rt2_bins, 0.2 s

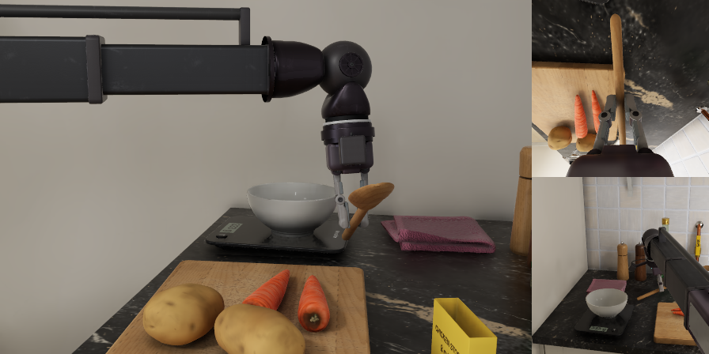R 815 -383 92, -4 -19 -98, 84 -55 7, 11. Camera 273 -984 297, 55 82 -18, 83 -56 0

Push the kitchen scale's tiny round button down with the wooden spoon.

0 111 147 133 106 141 140 254
